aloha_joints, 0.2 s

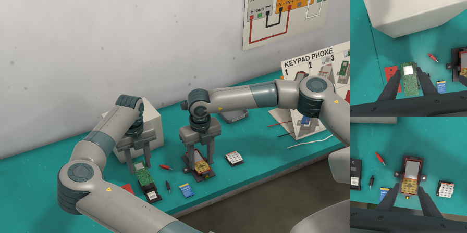R joints 97 -3 -96 70 -81 86 -111, 627 131 55, 0 0 -100, 7 -100 0, 56. L joints 107 45 -110 87 102 -83 44, 668 337 77, 0 0 -100, 8 -100 0, 48. Torso joints 569. Camera -277 481 1097, 73 -22 -65, -33 -94 -6
[1.873, 0.790, -1.924, 1.525, 1.786, -1.443, 0.761, 0.38, 1.688, -0.055, -1.678, 1.229, -1.421, 1.501, -1.941, 0.44, 0.569]

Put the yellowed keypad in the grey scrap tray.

[1.873, 0.790, -1.924, 1.525, 1.786, -1.443, 0.761, 0.35, 1.679, -0.051, -1.686, 1.238, -1.433, 1.489, -1.936, 0.44, 0.569]
